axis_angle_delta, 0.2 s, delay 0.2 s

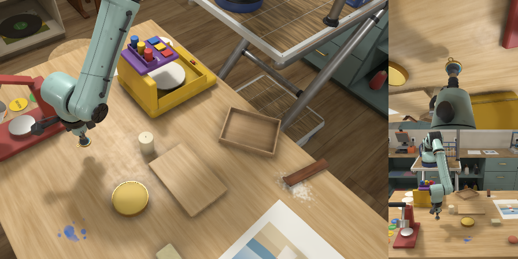R 927 47 57, 0 0 -100, 0 -100 0, 0. Camera 1031 604 797, -41 -44 -80, -78 63 5

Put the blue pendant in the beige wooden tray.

position: -1.5 0.4 0.4
